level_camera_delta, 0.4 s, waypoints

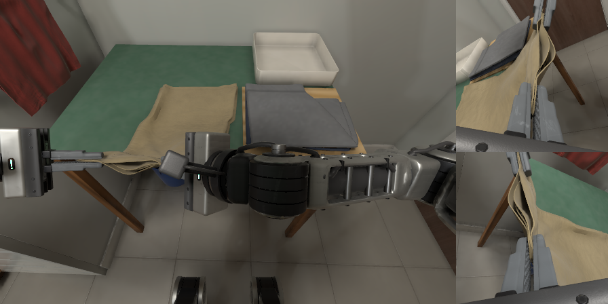R -104 298 200, -76 48 44, 3 -65 76, 5. L -245 308 217, 93 29 24, -3 69 -72, 5. Base. Head 0 53. Camera 1220, 0 79 61, 100 0 0

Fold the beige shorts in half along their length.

R499480491488500500495 L498475489484500499499 B500500500 E501499
